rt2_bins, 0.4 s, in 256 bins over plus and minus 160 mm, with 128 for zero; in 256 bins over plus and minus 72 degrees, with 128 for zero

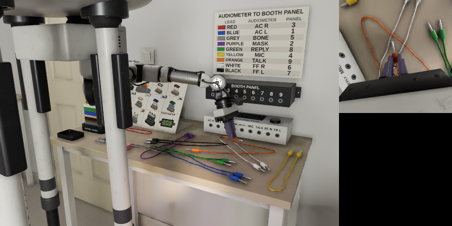R 674 -259 58, -5 -32 -95, -98 18 0, 12. Base. Camera -361 -603 438, 82 51 -26, 52 -85 -1

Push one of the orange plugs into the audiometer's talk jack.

0 144 104 127 128 129 188 255 128 128 128
